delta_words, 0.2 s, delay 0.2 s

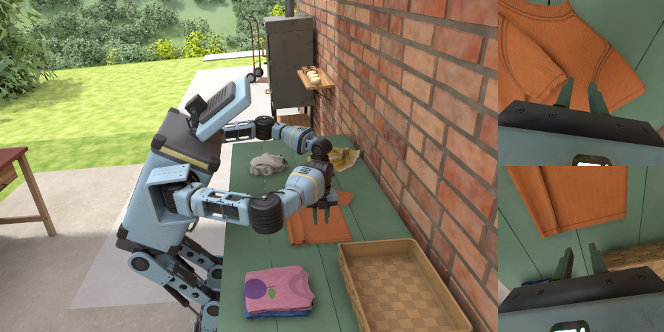R 197 815 1129, 0 100 0, 100 0 1, 30. L 260 891 1476, 0 100 0, 100 0 2, 28. Base. Camera 1717, -4 45 89, 100 9 0

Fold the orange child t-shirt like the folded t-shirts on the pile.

R right 0 L right 19 up 37 away 1 tipaway 0
